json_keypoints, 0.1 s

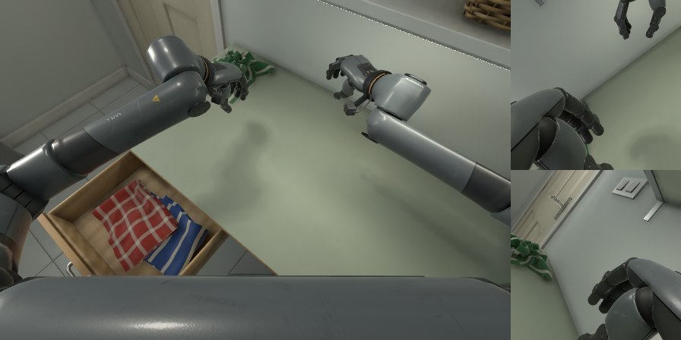R 641 -221 932, 47 12 -87, 84 24 48, 37, tips 17 20 124, 26 74 125, 6 74 125, -15 74 121. L 579 56 930, 10 -8 -99, -81 57 -13, 35, tips 17 -21 123, 26 -73 125, 6 -73 124, -15 -73 121. Base. Head 0 60. Camera 118 0 1370, 50 0 -87, 0 -100 0
{"right": {"points": [584.4, -235.9, 1036.7, 616.5, -227.8, 917.9, 664.9, -214.2, 945.7], "thumb": [17.1, 19.9, 123.8], "index": [26.0, 73.8, 124.8], "middle": [5.6, 74.0, 124.8], "ring": [-15.0, 74.3, 121.2]}, "left": {"points": [566.6, 65.9, 1049.2, 556.6, 72.1, 926.6, 601.6, 40.7, 933.8], "thumb": [16.7, -21.1, 123.3], "index": [25.9, -73.0, 124.5], "middle": [5.6, -73.1, 124.2], "ring": [-14.9, -73.0, 121.0]}, "base": [0.0, 0.0, 0.000], "head": [0.002, 1.051]}

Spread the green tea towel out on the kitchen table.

{"right": {"points": [583.3, -235.7, 1037.4, 615.5, -227.6, 918.5, 664.0, -214.0, 946.6], "thumb": [17.2, 19.7, 124.1], "index": [26.2, 73.5, 124.8], "middle": [5.6, 74.1, 124.8], "ring": [-15.2, 74.4, 121.2]}, "left": {"points": [565.6, 66.1, 1049.8, 555.7, 72.2, 927.2, 600.6, 40.8, 934.5], "thumb": [16.8, -20.9, 123.3], "index": [25.7, -73.0, 124.5], "ring": [-14.7, -73.4, 120.9]}, "base": [28.1, 1.1, 0.087]}
